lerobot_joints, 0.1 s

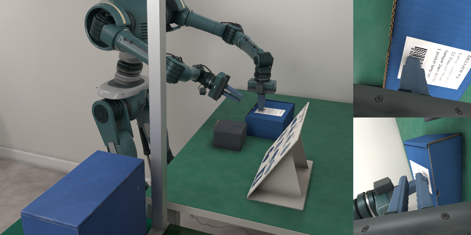R joints 67 -1 -111 94 -2 -90 18, 473 99 146, 92 10 -38, -38 -4 -92, 13. L joints 69 28 -82 72 72 -81 -40, 549 166 95, 4 0 -100, 99 10 4, 0. Torso joints 473. Base. Camera 1121 -1455 753, -48 79 -39, 85 52 0
{"right_j1.pos": 66.7, "right_j2.pos": -1.5, "right_j3.pos": -110.6, "right_j4.pos": 94.0, "right_j5.pos": -2.0, "right_j6.pos": -90.5, "right_j7.pos": 18.3, "right_grip.pos": 12, "left_j1.pos": 69.1, "left_j2.pos": 28.0, "left_j3.pos": -82.4, "left_j4.pos": 71.9, "left_j5.pos": 71.6, "left_j6.pos": -80.7, "left_j7.pos": -39.9, "left_grip.pos": 0, "t1.pos": 472.9, "forward.pos": 0.0, "left.pos": 0.0, "turn_left.pos": 0.0}

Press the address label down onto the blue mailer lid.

{"right_j1.pos": 66.8, "right_j2.pos": -1.5, "right_j3.pos": -110.5, "right_j4.pos": 93.9, "right_j5.pos": -1.8, "right_j6.pos": -90.3, "right_j7.pos": 18.2, "right_grip.pos": 12, "left_j1.pos": 68.7, "left_j2.pos": 27.7, "left_j3.pos": -82.5, "left_j4.pos": 71.3, "left_j5.pos": 71.7, "left_j6.pos": -80.5, "left_j7.pos": -40.2, "left_grip.pos": 0, "t1.pos": 472.4, "forward.pos": 0.0, "left.pos": 0.0, "turn_left.pos": 0.0}
